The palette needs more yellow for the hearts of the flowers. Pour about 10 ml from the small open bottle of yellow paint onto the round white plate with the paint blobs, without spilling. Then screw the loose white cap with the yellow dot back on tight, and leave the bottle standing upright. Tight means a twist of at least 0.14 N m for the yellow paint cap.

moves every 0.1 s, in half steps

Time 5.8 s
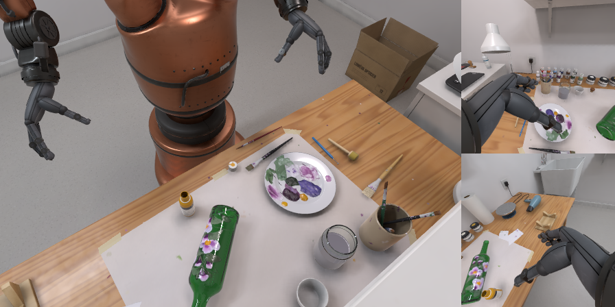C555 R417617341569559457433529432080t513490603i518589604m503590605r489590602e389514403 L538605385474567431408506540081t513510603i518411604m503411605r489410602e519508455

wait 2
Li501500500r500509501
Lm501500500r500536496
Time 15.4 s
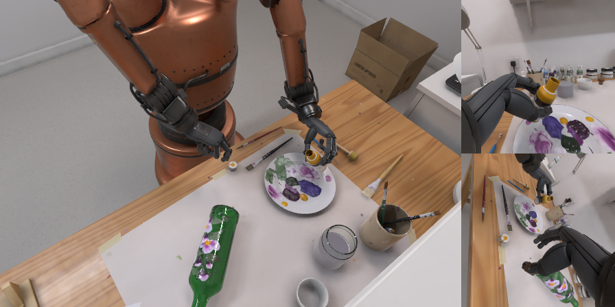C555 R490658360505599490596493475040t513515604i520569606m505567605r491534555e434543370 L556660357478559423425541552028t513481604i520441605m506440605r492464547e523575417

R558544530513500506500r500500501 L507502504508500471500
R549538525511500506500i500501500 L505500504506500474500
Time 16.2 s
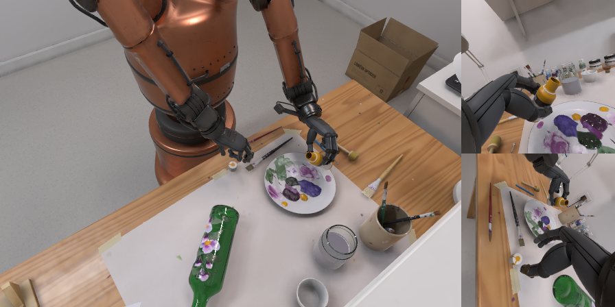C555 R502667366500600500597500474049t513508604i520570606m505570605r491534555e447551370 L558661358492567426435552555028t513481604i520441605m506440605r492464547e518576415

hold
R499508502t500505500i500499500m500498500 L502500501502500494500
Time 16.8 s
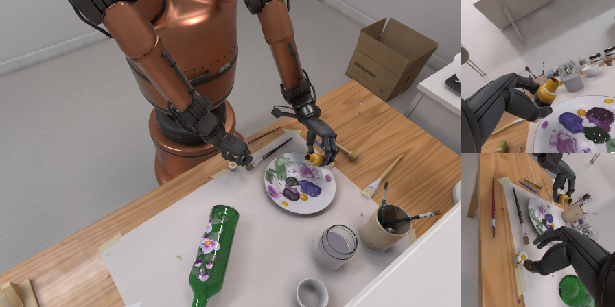C555 R502672366500600500597500474035t513518604i520566605m505566605r492534555e448557369 L558662358500570429442558557028t513481604i520441605m506440605r492464547e515578415

R497544500 L502508501509500466500e464518494
R499534502m500501500 L503508503507498475500
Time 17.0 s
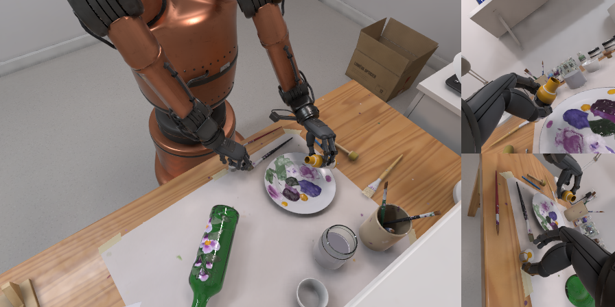C555 R502679366500600500597500474043t513512604i520567605m505567605r492534555e448562368 L559664358512572432452564560028t513481604i520441605m506440605r492464547e511580414

R499522502 L502504501505498484500
hold
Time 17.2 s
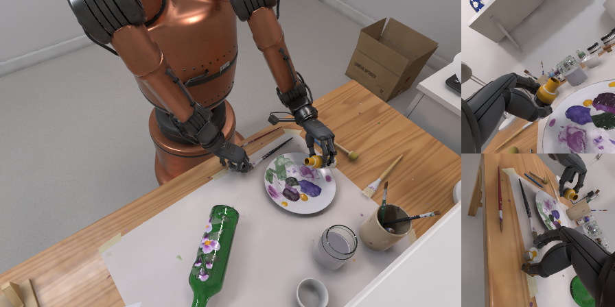C555 R502681366500600500597500474044t513511604i520567605m505568605r492534555e449564367 L560664358517573434455566561028t513481604i520441605m506440605r492464547e509581414

R500502500
hold
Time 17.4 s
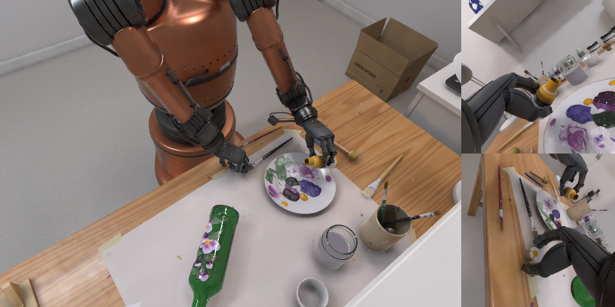C555 R502682366500600500597500474044t513511604i520567605m505568605r492534555e449565367 L560664358517573434456566561028t513481604i520441605m506440605r492464547e509581414

hold
R500498500
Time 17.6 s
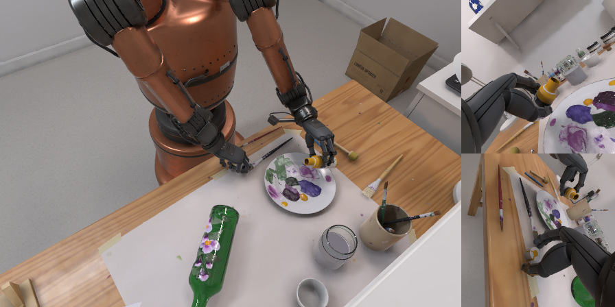C555 R502682366500600500597500474044t513511604i520567605m505568605r492534555e449565367 L560664358517573434456566561028t513481604i520441605m506440605r492464547e509581414

Rt500504500i500497500m500496500
R499496502t500512500i500488500m500488500 L500500500501502493500
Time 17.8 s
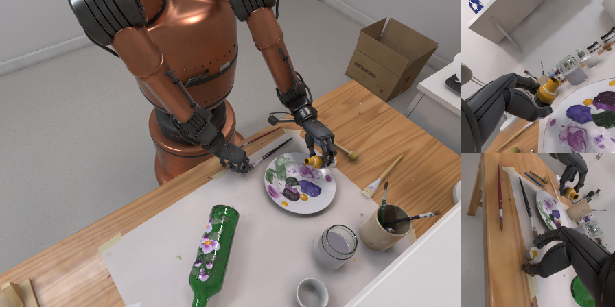C555 R502682366500600500597500474043t513512604i520567605m505567605r492534555e449565367 L560664358517573434456566561028t513481604i520441605m506440605r492464547e509581414

R499494502t500512500m500488500 L500502500503502487500
R497496500t500511500i500488500m500489500 L499506502506500479500
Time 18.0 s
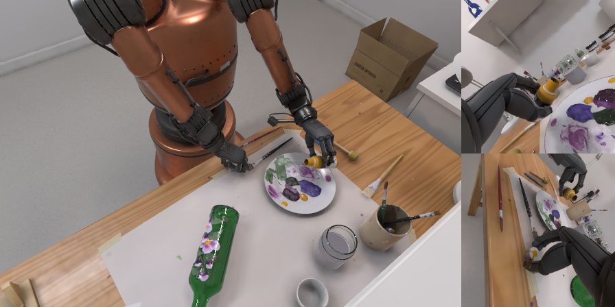C555 R502681366500600500597500474026t513520604i520559605m505559605r492534555e449564367 L560665358520573435460567562028t513481604i520441605m506440605r492464547e508582414

Rt500502500i500499500m500499500 L499508502507498472500
Rt500506498i499497499m500497498r500500499 L500510500508500468500
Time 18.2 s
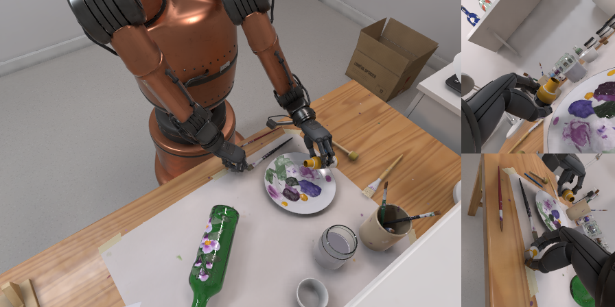C555 R501681366500600500597500474021t513522605i520556606m505555606r492534555e449564367 L560666359528572437466569564028t513481604i520441605m506440605r492464547e506584413

Rt501513496i499495498m500495497r500500497 L500508500508500468500
Rt501514496i499493498m500494498 L499508502509500474500
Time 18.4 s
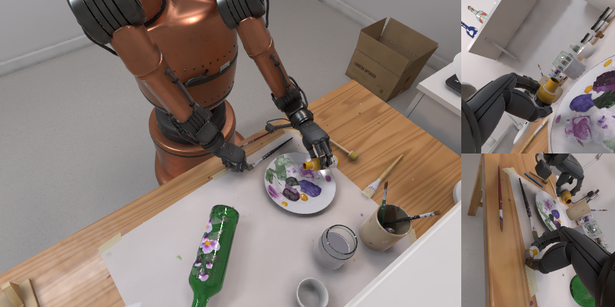C555 R501681366500600500597500474019t513524604i520556605m505555604r492534554e449564367 L560667359537570439475571566028t513481604i520441605m506440605r492464547e503587414

Rt501513496i499492498m500493498 L499506502506500479500
Rr500500498
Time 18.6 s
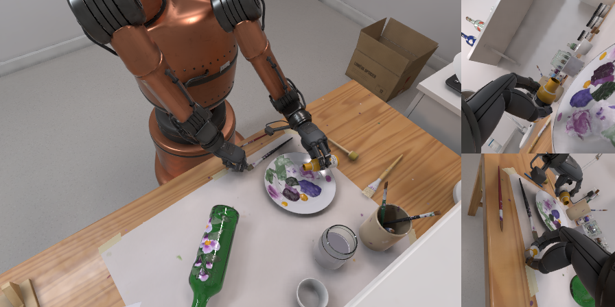C555 R501681366500600500597500474018t513524604i520556605m505555605r492534553e449564367 L560668359542569441481571568028t513481604i520441605m506440605r492464547e501589414

Ri499491498r500500498 L500500500500500497500
Rr500500498
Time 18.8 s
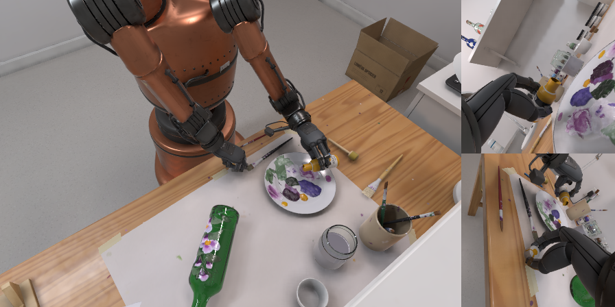C555 R501681366500600500597500474018t513524604i520556605m505554605r492534551e449564367 L560668359543568441482571568028t513481604i520441605m506440605r492464547e501589414

hold
Rt502513496r500500498
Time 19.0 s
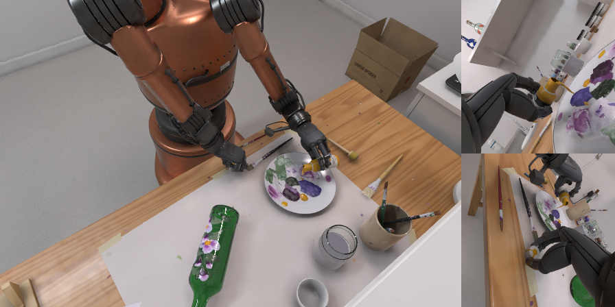C555 R501681366500600500597500474018t513524604i520555605m505554604r492534550e449564367 L560668359543568441482571568028t513481604i520441605m506440605r492464547e501589414

hold
hold
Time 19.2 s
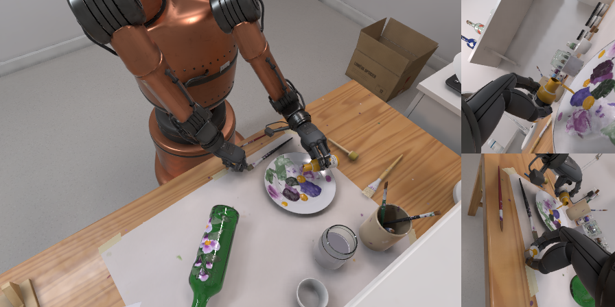C555 R501681366500600500597500474018t513524604i520555605m505554604r492534549e449564367 L560668359543568441482571568028t513481604i520441605m506440605r492464547e501589414

Rr500501498 L500498500
hold
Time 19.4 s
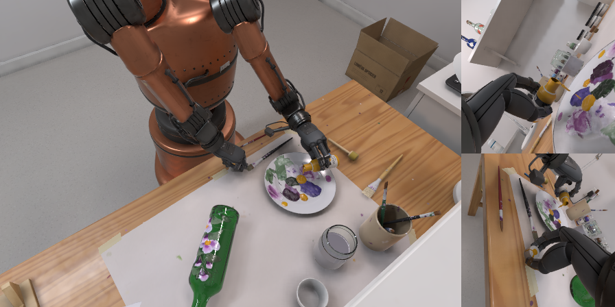C555 R501681366500600500597500474018t513524604i520555605m505554604r492534549e449564367 L560668359543568441482571568028t513481604i520441605m506440605r492464547e501589414

hold
hold
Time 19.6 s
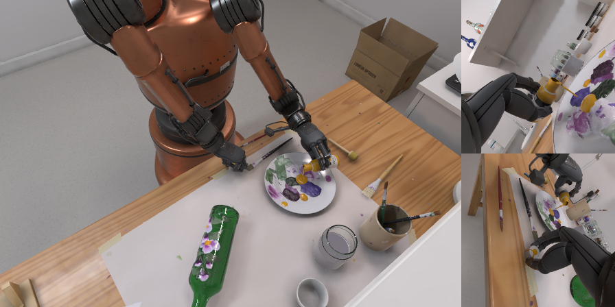C555 R501681366500600500597500474018t513524604i520555605m505554604r492535547e449564367 L560668359543568441482571568028t513481604i520441605m506440605r492464547e501589414

Rr500501499
hold
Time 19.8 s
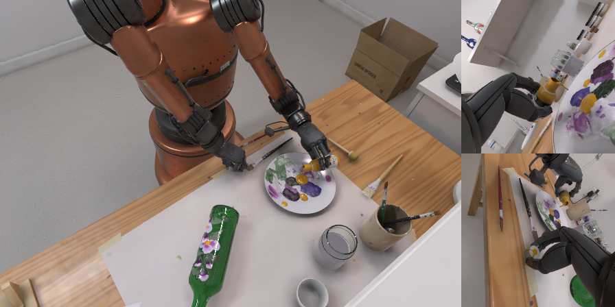C555 R501681366500600500597500474018t513524604i520555605m505554604r492535547e449564367 L560668358543568441482571568028t513481604i520441605m506440605r492464547e501589414

hold
hold
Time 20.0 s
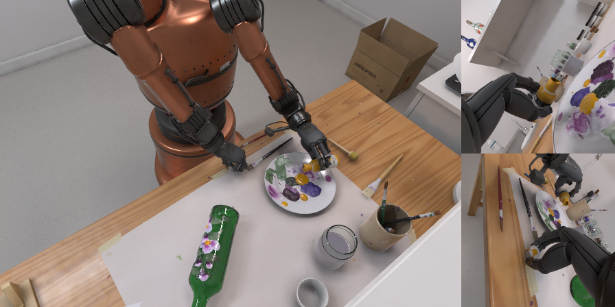C555 R501681366500600500597500474018t513524604i520555605m505554604r492536547e449564367 L560668358543568441482571568028t513481604i520441605m506440605r492464547e501589414

hold
hold
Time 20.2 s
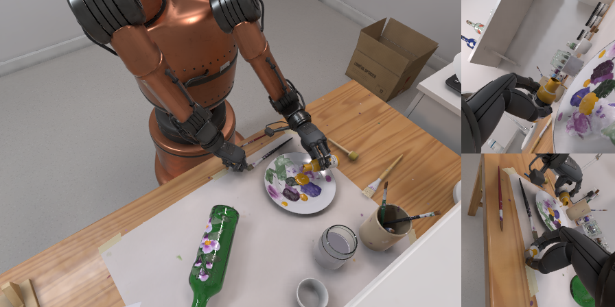C555 R501681366500600500597500474018t513524604i520555605m505554604r492536547e449564367 L560668358543568441482571568028t513481604i520441605m506440605r492464547e501589414

hold
hold
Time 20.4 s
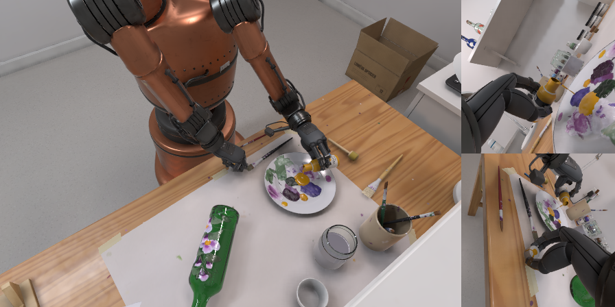C555 R501681366500600500597500474018t513524604i520555605m505554604r492536547e449564367 L560668358543568441482571568028t513481604i520441605m506440605r492464547e501589414

hold
hold
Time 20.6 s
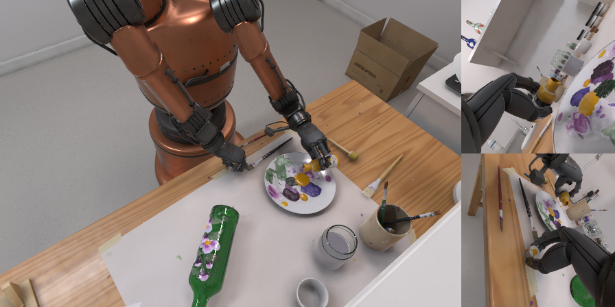C555 R501681366500600500597500474018t513524604i520555605m505554604r492536547e449564367 L560668358543568441482571568028t513481604i520441605m506440605r492464547e501589414

hold
hold
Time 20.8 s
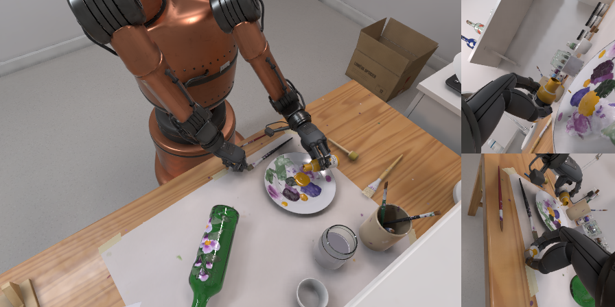C555 R501681366500600500597500474018t513524604i520555605m505554604r492536547e449564367 L560668358543568441482571568028t513481604i520441605m506440605r492464547e501589414

hold
hold
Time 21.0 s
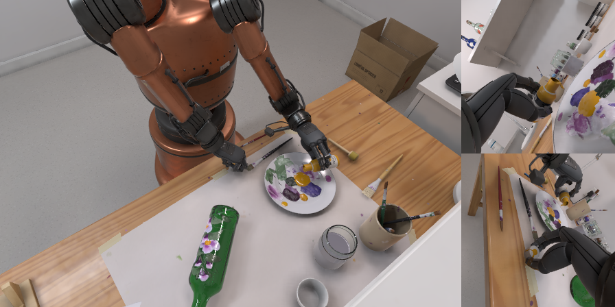C555 R501681366500600500597500474018t513524604i520555605m505554604r492536547e449564367 L560668358543568441482571568028t513481604i520441605m506440605r492464547e501589414

hold
hold
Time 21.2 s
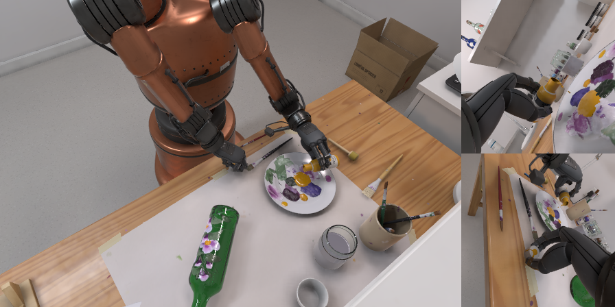C555 R501681366500600500597500474018t513524604i520555605m505554604r492536547e449564367 L560668359543568441482571568028t513481604i520441605m506440605r492464547e501589414

hold
hold
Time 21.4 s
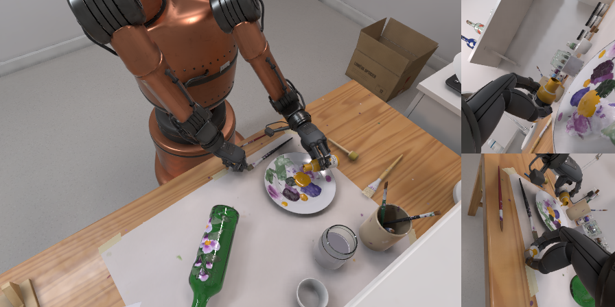C555 R501681366500600500597500474018t513524604i520555605m505554604r492536547e449564367 L560668358543568441482571568028t513481604i520441605m506440605r492464547e501589414

Rm500495498r500501500
hold
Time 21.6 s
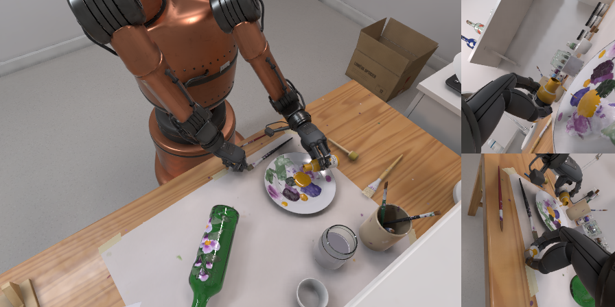C555 R501681366500600500597500474018t513524604i520555605m505554604r492536546e449564367 L560668359543568441482571568028t513481604i520441605m506440605r492464547e501589414

hold
hold
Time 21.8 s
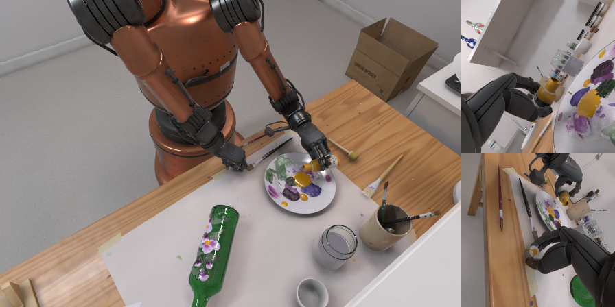C555 R501681366500600500597500474018t513524604i520555605m506554604r492537546e449564367 L560668358543568441482571568028t513481604i520441605m506440605r492464547e501589414

hold
hold
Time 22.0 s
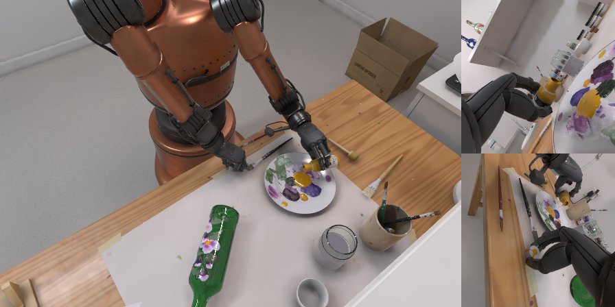C555 R501681366500600500597500474018t513524604i520555605m506554604r492537547e449564367 L560668358543568441482571568028t513481604i520441605m506440605r492464547e501589414

hold
hold
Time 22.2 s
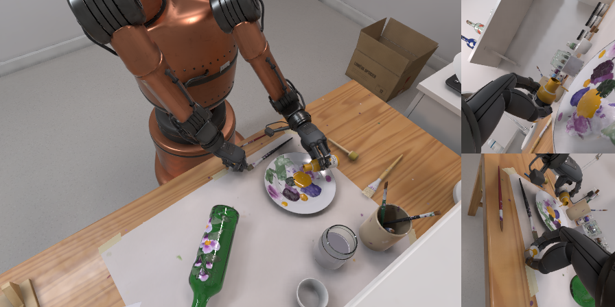C555 R501681366500600500597500474018t513524604i520555605m506554604r492537547e449564367 L560668359543568441482571568028t513481604i520441605m506440605r492464547e501589414

L500498500499500504500
L500496500497500510500
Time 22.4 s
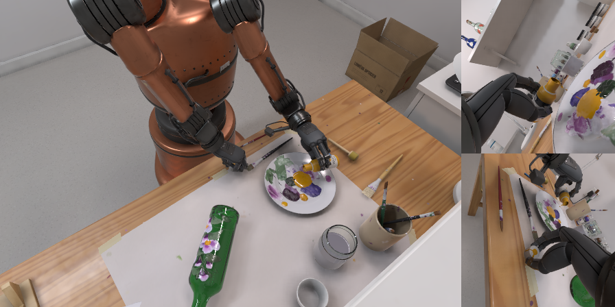C555 R501681366500600500597500474018t513524604i520555605m506554604r492537547e449564367 L560668358542568441481571568028t513481604i520441605m506440605r492464547e501589414

L500492503494500521500
L499488502492500529500
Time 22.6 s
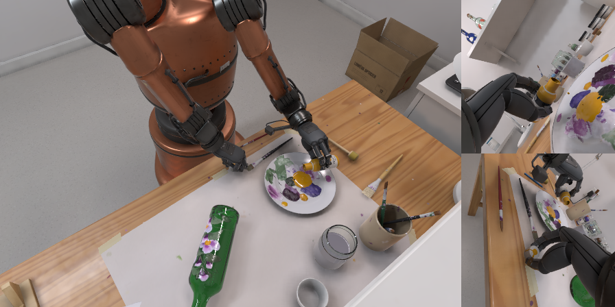C555 R501681366500600500597500474018t513524604i520555605m506554604r492537547e449564367 L560667359537570439476571566028t513481604i520441605m506440605r492464547e503587414

L500488500491500534500e521476499
L500488500491500536500e526478500
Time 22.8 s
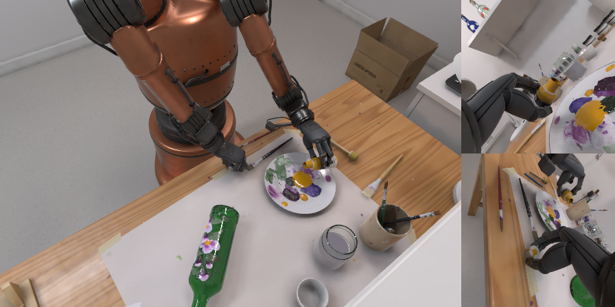C555 R501681366500600500597500474018t513524604i520555605m506554604r492537547e448564367 L560666358528572437467569564028t513481604i520441605m506440605r492464547e506584413

R500494500 L497488500491500536500e527476502
R498488499 L497486500489500535500e526476503
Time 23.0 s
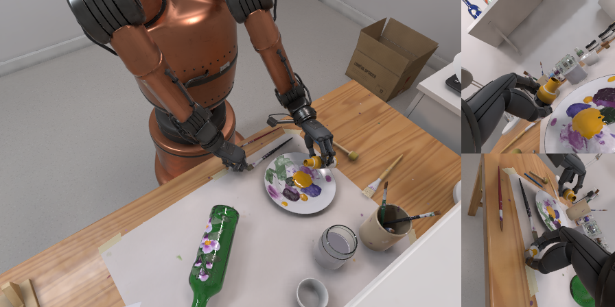C555 R501681366500600500597500474018t513524604i520555605m506554604r492537547e448564367 L559665358518573434457566561028t513481604i520441605m506440605r492464547e509582414

R497476497 L497486500489500535500
R494462495 L496488499491500536500
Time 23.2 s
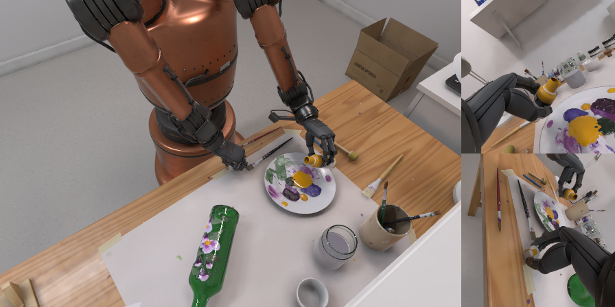C555 R501678366500600500597500474018t513524604i520555605m506554604r492537547e448561367 L559663358508572431448562559028t513481604i520441605m506440605r492464547e512579414

R492446494i499491497m499496499 L496492499491500536500
R489436491 L494492498489500535500
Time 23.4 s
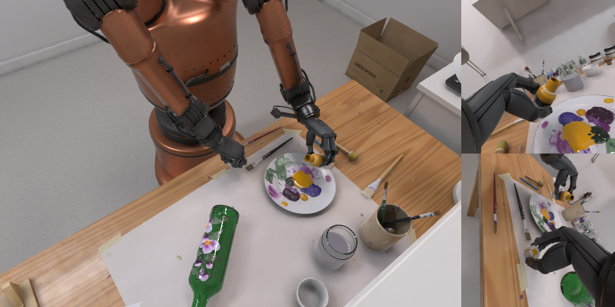C555 R500673365500600500597500474018t513524604i520555605m505554605r492537547e446556368 L558662358498570429440556557028t513481604i520441605m506440605r492464547e515577415

R487436487 L491492498489500535500
R484440485500498500500 L491494498489500535500
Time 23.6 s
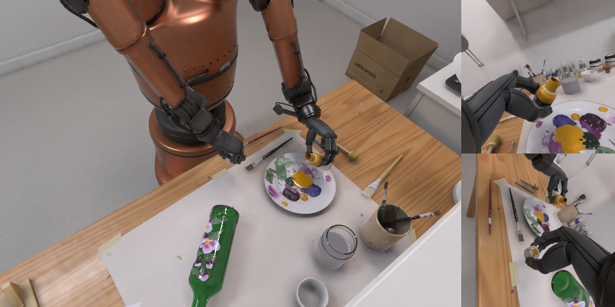C555 R499666364500600500597500474018t513524604i520555605m505554605r492537547e443550369 L557661358489566426433550554028t513481604i520441605m506440605r492464547e519576416

R480446481500494500500 L491494498489500535500
R479452478500492500500 L488494498491500536500e521496506
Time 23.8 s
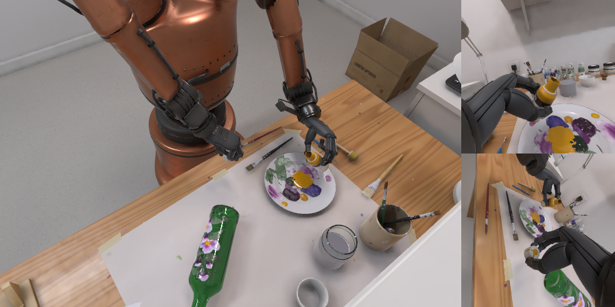C555 R497660362500600500597500476018t513524604i521555605m505554605r492537547e438545369 L556661357481561423426543552028t513481604i520441605m506440605r492464547e522575417

R476458475500492500500 L474496497491500534500
R473460473500492500500 L457498493492500529500
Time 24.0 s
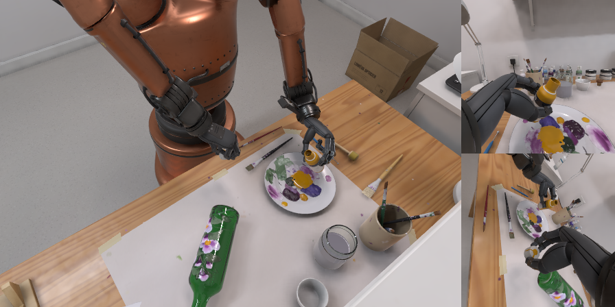C555 R494655359500600500598500479018t513524604i521555605m505554605r492537547e431543369 L553660357473555421421534551028t513481604i520441605m506440605r492464547e523575417

R473462473502490501500 L431500490494500521500
R473462473502490501500 L409498488495500516500
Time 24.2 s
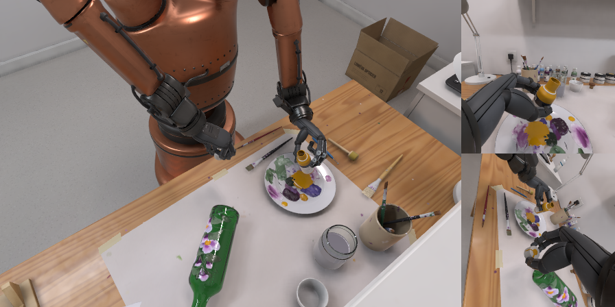C555 R491651356500600500599500483018t513524604i521555605m505554605r492537547e423542369 L546660356468550420418529550028t513481604i520441605m506440605r492464547e522575417

R473464473500492500500 L398500486496500515500
R473470473500492500500e459506503 L396500485496500515500e449498487
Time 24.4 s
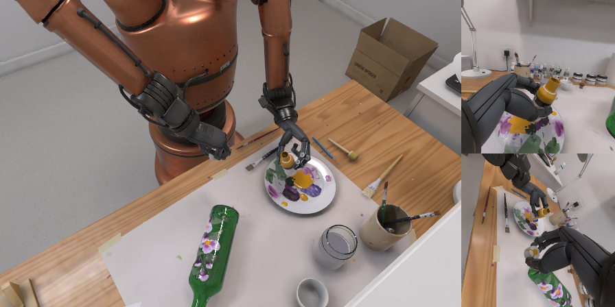C555 R488647353500600500599500486018t513524604i521555605m505554605r492537547e415543370 L534660354466547419417525549028t513481604i520441605m506440605r492464547e518574415

R472478472500490500500e429530501 L393502485496498515500
R470480467501488498500e416546501 L395502483496498515500
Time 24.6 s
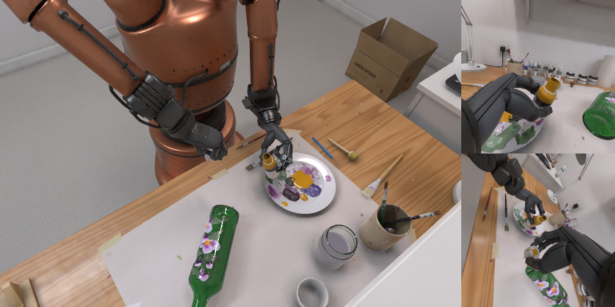C555 R486644350500600500600500490018t513524604i521555605m505554605r492537547e409545370 L523660352464543418415521548028t513481604i520441605m506440605r492464547e511574414

R462488461498492499500e431546503 L396504482496500515500
R465496466500490500500e449540502 L400502477496500515500
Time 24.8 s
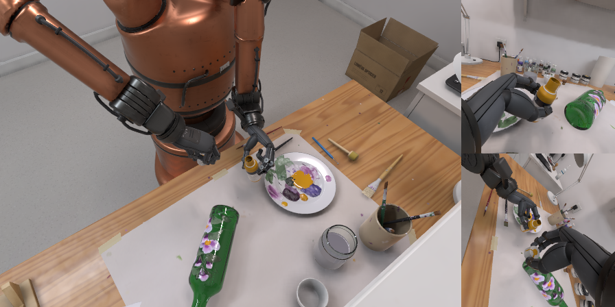C555 R482643346500600500600500493018t513524604i521555605m505554605r492537547e401550370 L511661350461540417414517548028t513481604i520441605m506440605r492464547e507575413

R468500469500490500500 L405504474495498516500
R468500469501492498500 L408508471495498516500
